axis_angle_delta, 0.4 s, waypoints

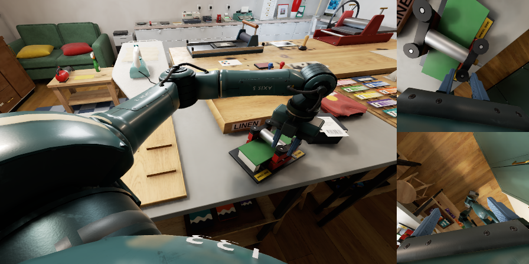R 319 -362 1094, -2 0 -100, -85 -53 1, 110. L 513 89 952, 1 0 -100, -5 -100 0, 37. Base. Head 41 42. Camera 92 55 1320, 56 49 -67, 66 -75 0

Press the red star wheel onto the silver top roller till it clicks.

right position: 0.0 0.0 0.0
left position: -0.1 -0.1 0.0; rotation: -0.01 0.01 1.00 45.1; gripper: 2.4
